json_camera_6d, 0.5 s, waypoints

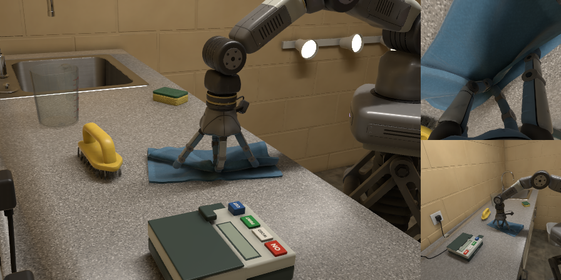R 15 51 943, -5 92 38, 17 38 -91, 0, tips 0 -6 124, 80 0 120, 0 7 123, -85 0 118. Camera 428, 4 -93 -38
{"arm": {"position": [0.015, 0.051, 0.943], "rotation": [0.984, -0.023, 0.179, 0.174, 0.380, -0.908], "gripper": 0.000, "thumb": [0.000, -0.006, 0.124], "index": [0.080, 0.000, 0.120], "middle": [0.000, 0.007, 0.123], "ring": [-0.085, 0.000, 0.118]}}

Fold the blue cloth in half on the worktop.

{"arm": {"position": [0.015, 0.017, 0.935], "rotation": [0.999, 0.043, 0.019, 0.002, 0.376, -0.927], "gripper": 0.030, "thumb": [0.000, -0.022, 0.123], "index": [0.094, 0.000, 0.110], "middle": [0.000, 0.021, 0.123], "ring": [-0.096, 0.000, 0.108]}}
